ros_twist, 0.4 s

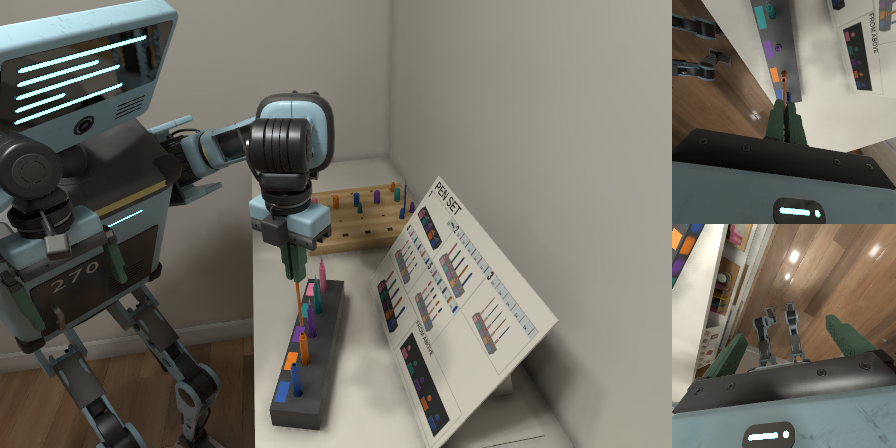R 347 -115 1065, 0 0 -100, 0 -100 0, 110. L 554 118 1055, 0 0 -100, 100 9 0, 4. Base. Camera 952 -259 1489, -54 65 -54, 79 62 -4

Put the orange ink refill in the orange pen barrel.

right_twist: {linear: {x: 0.000, y: 0.000, z: 0.000}, angular: {x: 0.00, y: 0.00, z: 0.00}}
right_gripper: {position: 0.110}
left_twist: {linear: {x: 0.000, y: 0.000, z: -0.023}, angular: {x: 0.00, y: 0.00, z: 0.00}}
left_gripper: {position: 0.000}
cmd_vel: {linear: {x: 0.000, y: 0.000}, angular: {z: 0.000}}
